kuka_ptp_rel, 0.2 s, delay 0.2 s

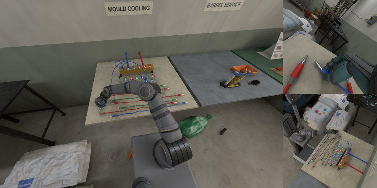R joints -10 63 44 75 -18 25 -32, 461 412 12, -7 6 -100, 31 95 4, 9, tips 13 26 104, 21 48 106, 5 48 105. Torso joints 558. Base. Head -9 52. Camera 12 145 674, 62 -9 -78, -15 -99 0

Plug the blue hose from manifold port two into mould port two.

PTP_REL {A1 0.78, A2 -1.35, A3 0.68, A4 0.14, A5 0.36, A6 1.33, A7 -0.03}
GRIP(0.0)
